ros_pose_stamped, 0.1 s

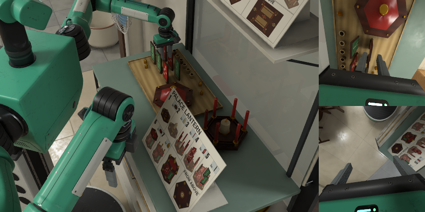R 454 -207 1308, 0 0 -100, 0 100 0, 110. L 309 646 1017, 1 -1 -100, -77 -64 0, 26. Base. Camera 733 -708 2064, -23 68 -70, 95 31 -2
right_pose: {position: {x: 0.4545, y: -0.2072, z: 1.3081}, orientation: {x: 0.000, y: -1.000, z: 0.001, w: 0.001}}
right_gripper: {position: 0.1100}
left_pose: {position: {x: 0.3086, y: 0.6460, z: 1.0168}, orientation: {x: 0.906, y: -0.423, z: 0.005, w: 0.001}}
left_gripper: {position: 0.0260}
base: {forward: 0.0000, left: 0.0000, turn_left: 0.000}

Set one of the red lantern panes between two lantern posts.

right_pose: {position: {x: 0.4552, y: -0.2075, z: 1.3081}, orientation: {x: 0.000, y: -1.000, z: 0.000, w: 0.000}}
left_pose: {position: {x: 0.2988, y: 0.6587, z: 0.9975}, orientation: {x: 0.906, y: -0.424, z: 0.003, w: -0.001}}
base: {forward: 0.0001, left: -0.0001, turn_left: 0.000}
